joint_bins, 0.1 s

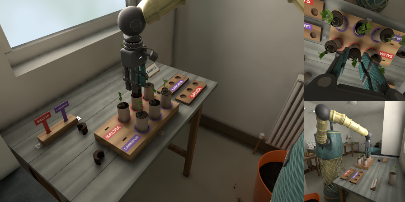R joints 125 25 53 104 119 66 59, 717 -39 1008, 0 0 -100, -5 100 0, 37. Torso joints 614. Camera 258 434 1451, 49 -61 -62, -78 -62 0

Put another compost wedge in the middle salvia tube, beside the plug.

128 128 128 128 128 127 128 80 128
